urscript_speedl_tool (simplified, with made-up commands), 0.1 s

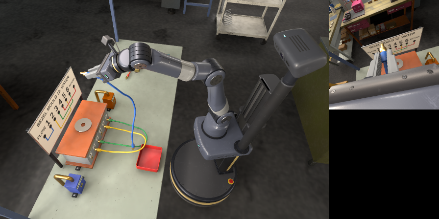R -255 538 577, -86 50 13, 17 2 99, 15. Base. Camera 1975, 3 79 61, 100 -4 0

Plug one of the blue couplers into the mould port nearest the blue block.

speedl(in_tool([-0.217, -0.081, 0.088, 0.01, -0.09, -0.09]), a=5)
rq_move(254)
set_base([0.000, 0.000, 0.00])
